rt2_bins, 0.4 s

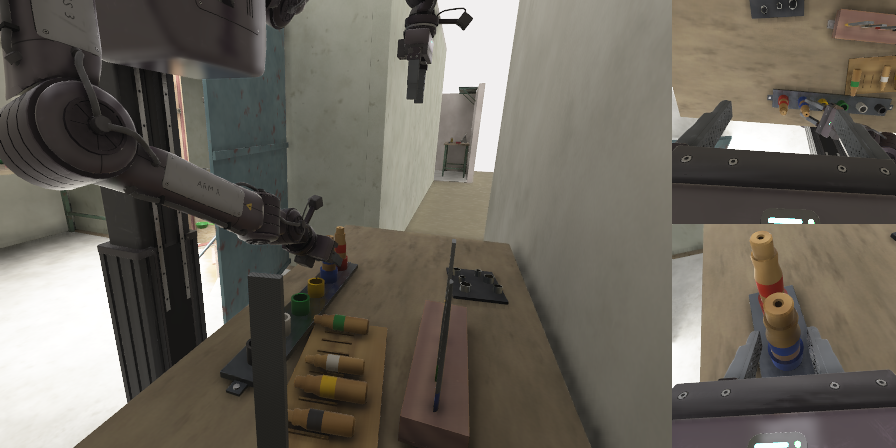R 231 193 71, 14 79 -59, 99 -17 0, 48. L 398 292 449, 0 0 -100, 0 -100 0, 110. Base. Camera 505 -512 379, -33 90 -28, 94 34 2

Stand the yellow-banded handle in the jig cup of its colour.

0 127 108 152 125 120 130 143 128 128 128 128 128 128 0 128 128 128
